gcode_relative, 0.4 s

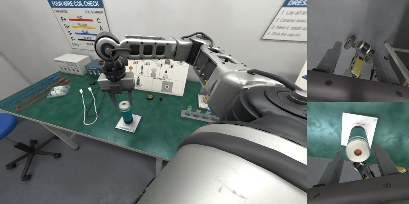R 402 -179 146, 0 0 -100, -62 -78 0, 55. L 331 333 211, -1 0 -100, 43 -91 0, 57. Base. Head -44 44. Camera 99 -57 438, 52 -50 -70, -70 -72 0

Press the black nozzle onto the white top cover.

T1 G91 G1 X-0.4 Y-55.0 Z21.2 A0.0 B-0.1 C5.6 S41.9
